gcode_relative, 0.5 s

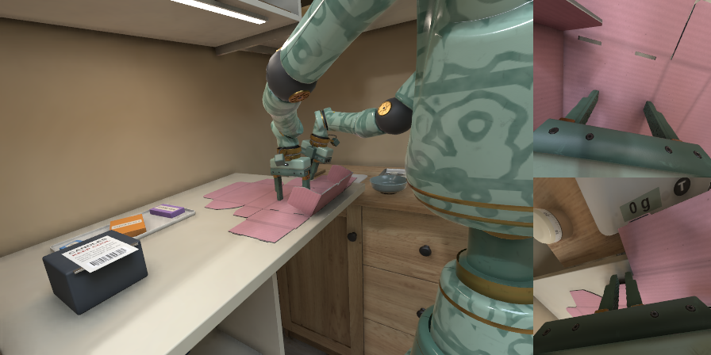R 559 -271 882, 32 9 -94, -95 6 -32, 12. L 477 -53 875, 0 0 -100, 99 10 0, 79. Base. Camera 2 574 1145, 65 -72 -25, -75 -65 -10

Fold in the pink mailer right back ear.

T1 G91 G1 X3.6 Y0.4 Z5.7 A19.4 B1.3 C0.1 S13.1
T2 G91 G1 X0.0 Y0.0 Z0.0 A0.0 B0.0 C0.0 S79.8
